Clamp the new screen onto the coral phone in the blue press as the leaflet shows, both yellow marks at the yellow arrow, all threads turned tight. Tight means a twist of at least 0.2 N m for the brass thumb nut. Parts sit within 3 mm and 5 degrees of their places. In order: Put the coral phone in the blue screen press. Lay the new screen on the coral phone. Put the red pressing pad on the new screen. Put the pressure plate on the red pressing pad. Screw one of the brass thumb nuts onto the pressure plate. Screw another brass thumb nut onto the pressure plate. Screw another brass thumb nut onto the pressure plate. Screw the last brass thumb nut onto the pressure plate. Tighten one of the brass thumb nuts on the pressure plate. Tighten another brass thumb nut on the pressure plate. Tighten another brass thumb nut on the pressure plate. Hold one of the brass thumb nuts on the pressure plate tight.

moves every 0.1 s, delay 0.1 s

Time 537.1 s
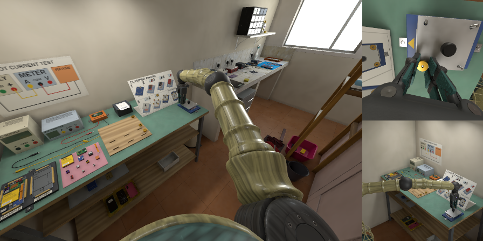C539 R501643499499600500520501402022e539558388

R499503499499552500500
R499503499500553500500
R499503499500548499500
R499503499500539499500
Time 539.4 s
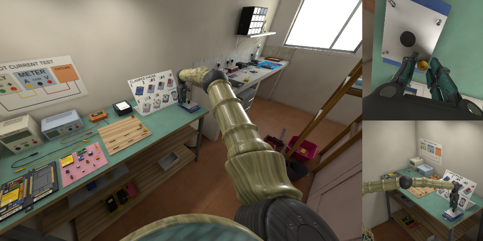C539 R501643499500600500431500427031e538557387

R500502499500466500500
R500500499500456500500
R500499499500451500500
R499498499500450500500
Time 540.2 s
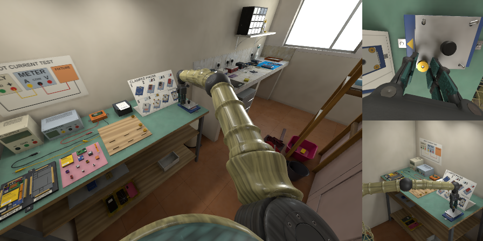C539 R501643498500600500560500420031e542561388

R499499499500449500500
R499498500500449501500
R500499499500450501500
R500500500500449500500
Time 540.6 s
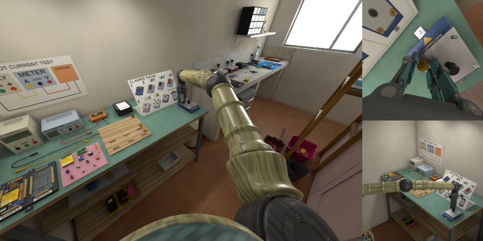C539 R501643498500600500599500486031e543562388

R499499500500450500500
R499498499500449500500
R500498499500450500500
R500499499500450500500
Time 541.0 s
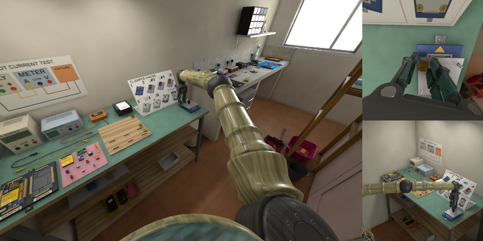C539 R501643499500600500575500566031e544563389

R499500499500449500500
R499499499499449500500
R500499500499450500500
R500499500500450501500e501499500
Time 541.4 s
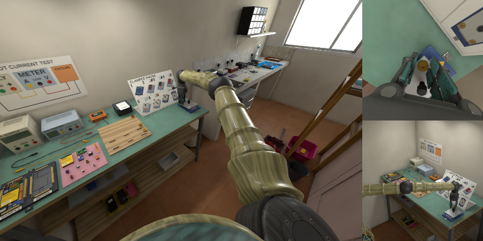C539 R501643499500600500506500600031e545565389

R500499499500450501500
R499498499500449500500
R499499500500449500500
R500499500500450500500
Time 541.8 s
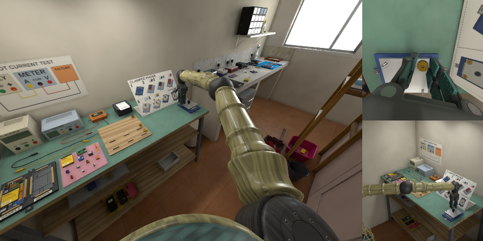C539 R501643499500600500442500581031e546566389

R500499499500449500500
R500499499500450500500
R499499499500455500500
R499499499500464500500
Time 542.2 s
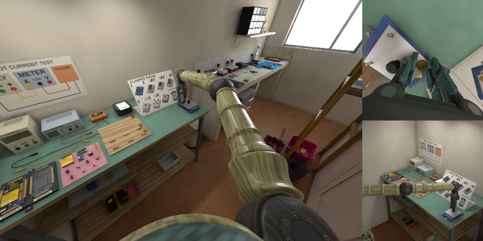C539 R501643498500600500401500514031e548567389

R499499500500476500500
R500499500500490500500
hold
R500499499500501500482
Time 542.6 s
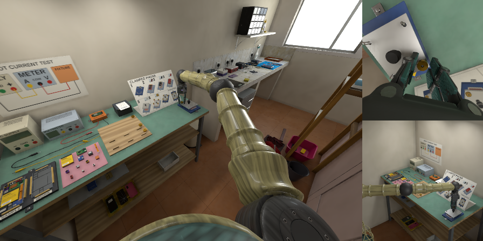C539 R501643499500600500400500499031e548567389

hold
R499499499500500500500
hold
hold
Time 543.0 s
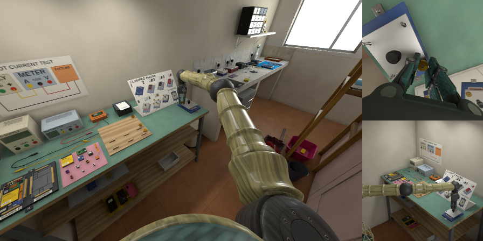C539 R501643498500600500400500499022e548567389

R499499499500508500500
R499499499500521500500
R499499499500533500500
R499499499500544500500
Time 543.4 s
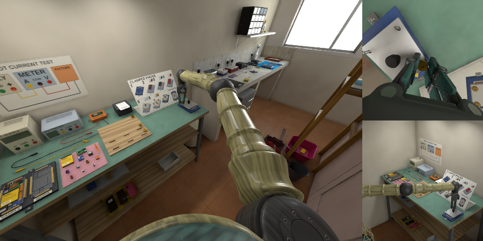C539 R501643498500600500407500537022e548567389

R499499499500549499500
R499499499500550499500
R499499499500550499500
R500499499500551500500e496494500
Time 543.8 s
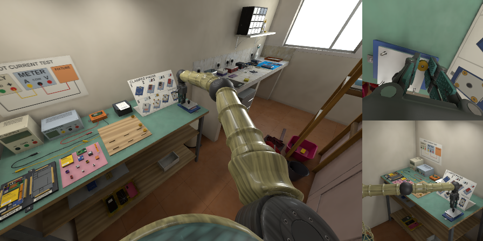C539 R501643498500600500459500591022e547566389

R500499499500551500500
R500499499500550499500
R499499499500551499500
R499499499500551499500
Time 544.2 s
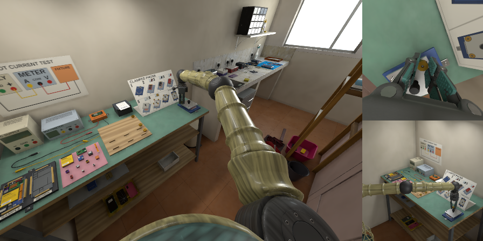C539 R501643499500600500526500596022e545564388

R499499499500550500500
R499499499500550500500
R499499499500550499500
R499499499500551499500
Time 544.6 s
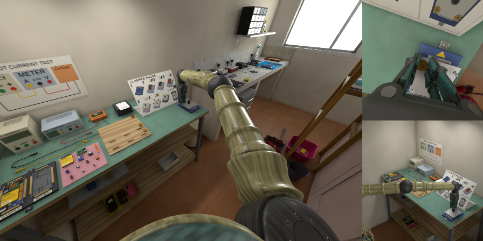C539 R501643499500600500586500550022e544563388

R499499499501551499500
R500499499501551499500e497493499
R500499499500550500500
R499499499500550499500
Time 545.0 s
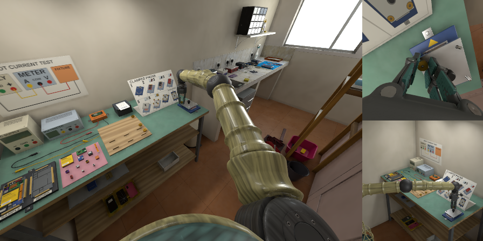C539 R501643499500600500597500475022e543561388

R499499499500551499500
R499499499500550500500
R499500499500550499500
R499500499500550499500e494495498
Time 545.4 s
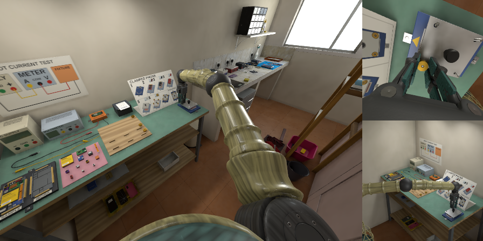C539 R501643499500600500552500414022e541560388

R499500499500551500500
R499500499500551500500
R500500499500551499500
R499500499500550499500
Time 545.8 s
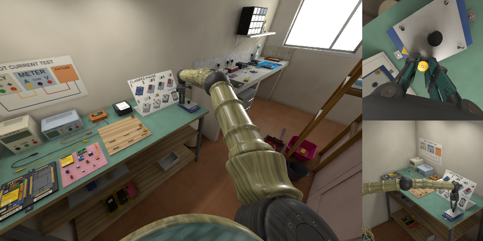C539 R501643499500600500476500403022e539558388

R499500499500545500500
R499500499500536500500
R500500499500524500500
R499500499500510500500
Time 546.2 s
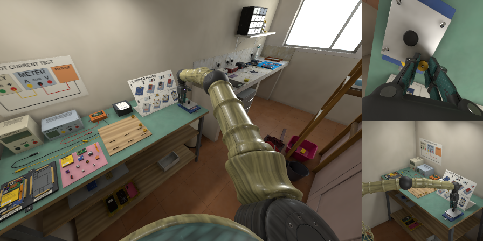C539 R501643499499600500429500430022e539557388

hold
hold
R499500499500500500510
R500500499500500500509
hold
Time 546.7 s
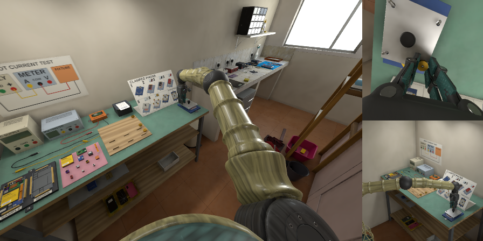C539 R501643498499600500427499431031e539557388

hold
R500498500500497500500
R499499500500485500500e496499499
R499499499500472500500
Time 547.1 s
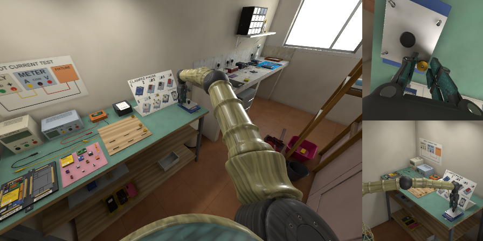C539 R501643499499600500431499428031e538557387

R499499499500461500500
R500499499500453500500
R501500500500450500500
R500499500500450500500
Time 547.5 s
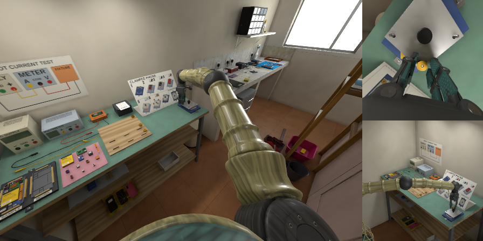C539 R501643498500600500496500400031e540559388

R499499499500450500500
R499499499500449500500
R500499500500450501500
R500500500500450501500
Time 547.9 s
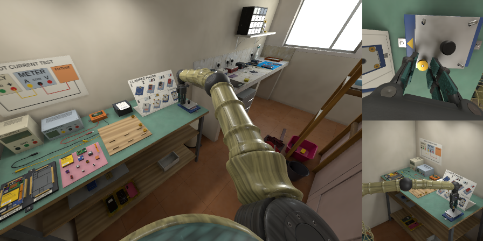C539 R501643499500600500561500421031e542560388

R500500499500450500500
R499499499500449500500
R499498499500450500500
R500499500500449500500e500501500
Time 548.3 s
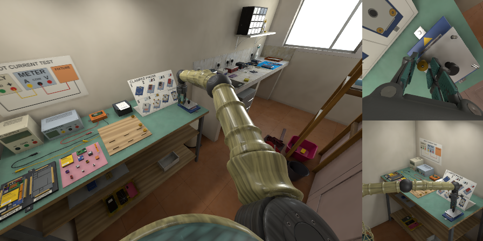C539 R501643498500600500600500495031e544562388

R500499500500450500500
R499499499500450500500
R500499499500449500500
R500499499499450500500
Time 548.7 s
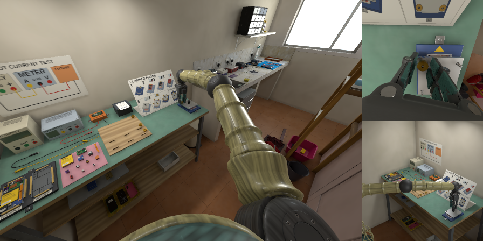C539 R501643499500600500574499567031e545563388

R499500499499450500500
R499500500500450500500
R499499500500450501500
R500499499500449501500
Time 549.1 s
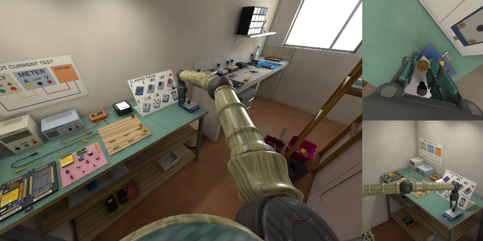C539 R501643499500600500516500599031e546565389

R500499499500449500500
R500499500500450500500
R499499500500449500500
R500500499500450500500e501500500
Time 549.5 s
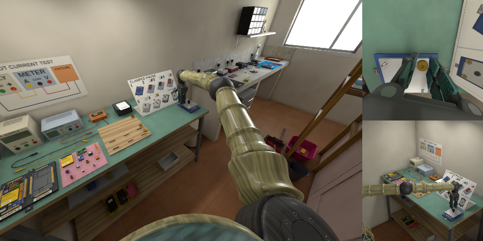C539 R501643499500600500442500581031e547566389

R499499499500450500500
R499499499500452500500
R500499499500459500500
R500499500500468500500
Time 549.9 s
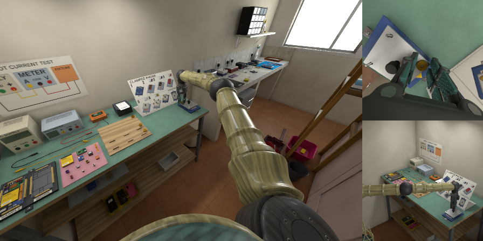C539 R501643498500600500402500521031e548567389

R499499500500483500500
hold
R499499499
R500499499500500500482
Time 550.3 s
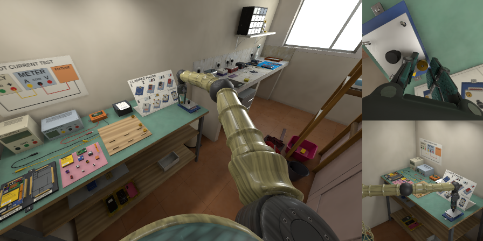C539 R501643499500600500400500499031e548568389

hold
hold
hold
R499499499500504500500
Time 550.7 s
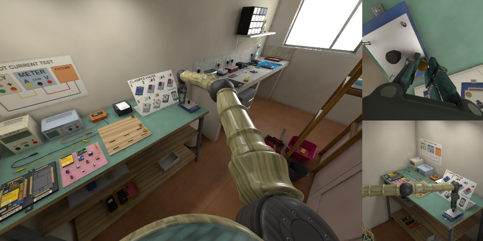C539 R501643499500600500400500499022e548568389

R499499499500515500500
R499499499500527500500
R499499499500539500500
R499499499500547499500
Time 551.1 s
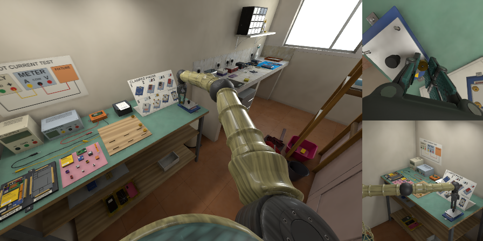C539 R501643499500600500404500529022e548567389

R499499499500550499500
R499499499500550500500
R500499499500550500500
R500499499500551500500e495495501
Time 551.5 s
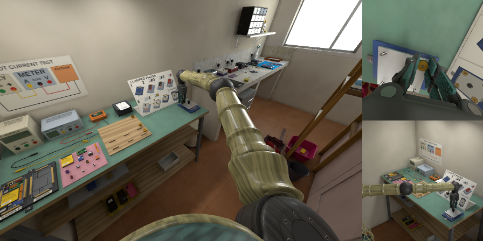C539 R501643499500600500451500587022e547566389

R499499499500550499500
R499499499500551499500
R499499499500551500500
R499500499501550500500
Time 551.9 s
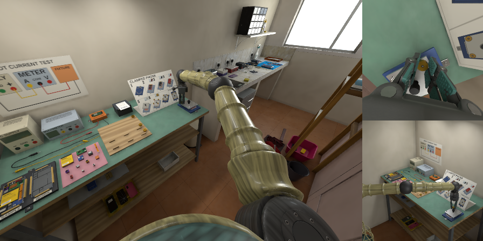C539 R501643499500600500527500596022e545564388

R499500499501550499500
R499500499500551499500
R499500499500551500500
R499500499500550500500
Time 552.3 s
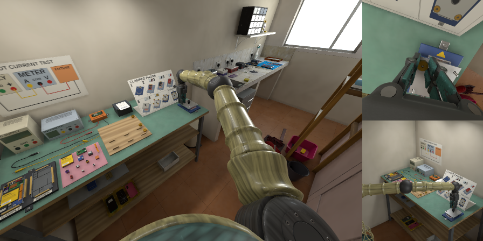C539 R501643499500600500591500542022e544563388

R500500499500551499500e495494498
R499500499500551499500
R499500499500551499500
R499500499500550499500
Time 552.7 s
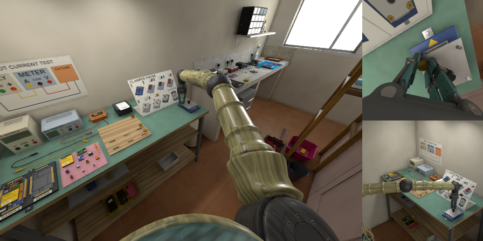C539 R501643499500600500597500475022e543561388

R500500499500550499500
R499500499500551499500
R499500499500551499500
R499500499500550499500
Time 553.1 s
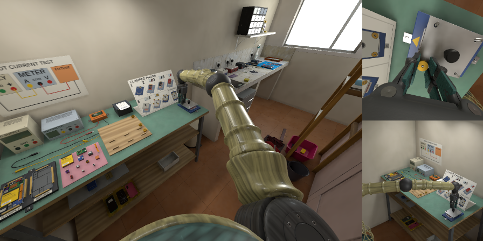C539 R501643499500600500551500414022e541560388

R499500499500550499500
R499500499500551500500e493495500
R499500499500550500500
R500500499500548499500
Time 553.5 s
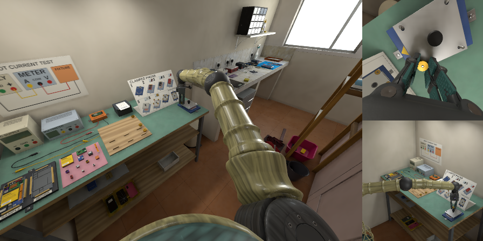C539 R501643499499600500476500403022e539558388

R499500499500541499500
R499500499500531500500
R499500499500517500500
hold
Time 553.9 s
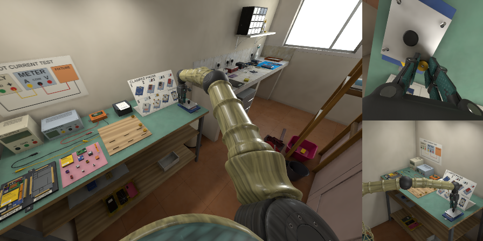C539 R501643499500600500428500431022e538557387

hold
R500500499500500500511
hold
hold
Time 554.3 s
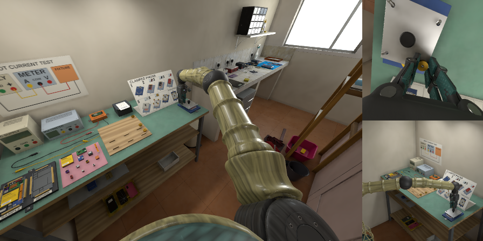C539 R501643498500600500427500431033e538557387

hold
R499497500
R499490500
R499483498500499500500
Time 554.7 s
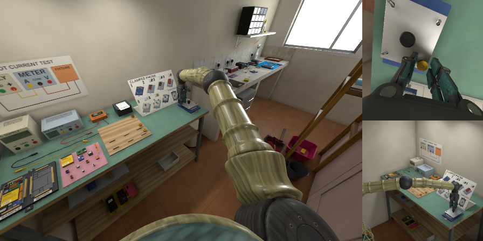C539 R501642499499600500427500431033e538556387

R495478492500497500500
R489477485500492500505
R480481475500483499500
R473487466500474500500
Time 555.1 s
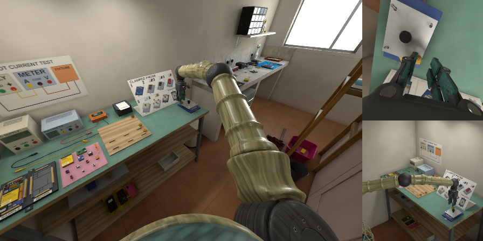C539 R496633492500600500438500422038e542545385

R470492462500468500500e511469491
R469495460500465500500e508472491
R468498459499464500500
R468500459499463500500
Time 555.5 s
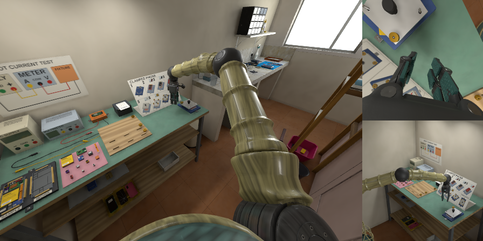C539 R482631475500600501485501401038e546533381

R469501460499463500500
R468501460499464501500
R467501459499464501500
R467501459499463500500
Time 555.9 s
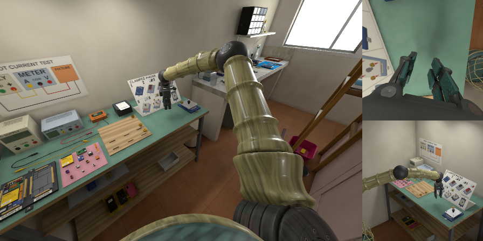C539 R468632457500600500541500409038e548528379

R468500459499463500500
R468501459499464500500
R469502460500465500500
R468503459499464500500
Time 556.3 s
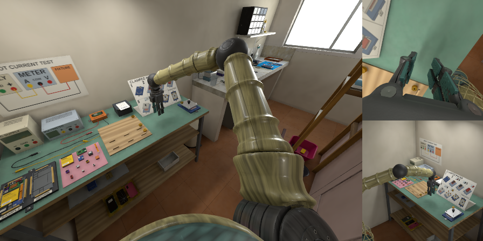C539 R454632439500600501583500445038e546526379

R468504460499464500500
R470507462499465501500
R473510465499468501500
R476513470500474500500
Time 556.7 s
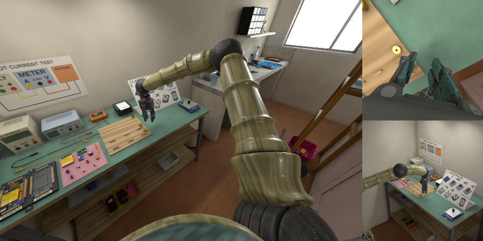C539 R441635422500600500600500495038e541528379

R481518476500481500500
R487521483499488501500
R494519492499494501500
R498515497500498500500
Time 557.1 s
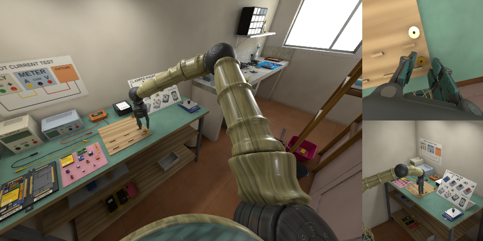C539 R435644415500600500599500516038e536532381

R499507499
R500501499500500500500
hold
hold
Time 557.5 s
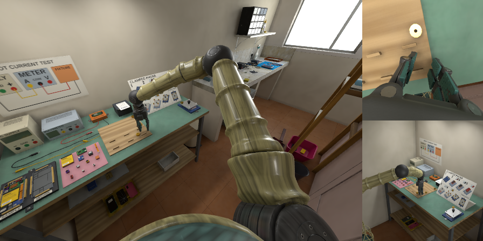C539 R435646414500600500599500517038e536533381

hold
R499499499
R497497497500498500500
R496496495500493500500
